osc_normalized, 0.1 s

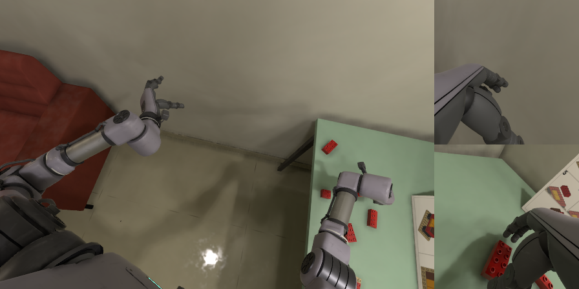R 622 -383 35, 0 0 -100, 57 -82 0, 73, tips 15 3 125, 24 91 126, 5 91 125, -11 40 67, -27 38 60. L 463 401 247, 83 -5 -56, -23 -94 -25, 96, tips 15 12 123, 26 -106 124, 5 -106 125, -16 -106 122, -40 -102 103. Base. Camera 206 31 832, 30 20 -93, 56 -83 0

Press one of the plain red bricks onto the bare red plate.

[-0.001, 0.000, -0.020, 0.000, 0.000, 0.000, -0.54, 0.000, 0.000, 0.000, 0.000, 0.000, 0.000, 0.000, 0.000, 0.000, 0.000, 0.000, 0.000, 0.000, 0.000, 0.000, 0.000, 0.000, 0.000, 0.000, 0.000, 0.000, -1.00, 0.000, 0.000, 0.000, 0.000, 0.000, 0.000, 0.000, 0.000, 0.000, 0.000, 0.000, 0.000, 0.000, 0.000, 0.000, 0.000, 0.000, 0.000]
